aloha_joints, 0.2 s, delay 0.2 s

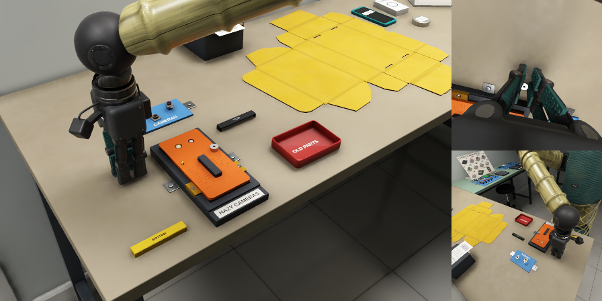R joints 114 1 59 77 -58 -69 -34, 784 196 19, 0 0 -100, 99 12 0, 13. Torso joints 469. Base. Camera 205 328 536, 67 -37 -64, -48 -88 1
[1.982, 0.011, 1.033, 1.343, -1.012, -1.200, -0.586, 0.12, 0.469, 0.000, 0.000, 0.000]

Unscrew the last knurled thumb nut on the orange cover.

[1.981, 0.012, 1.033, 1.343, -1.012, -1.200, -0.586, 0.25, 0.469, 0.000, 0.000, 0.000]
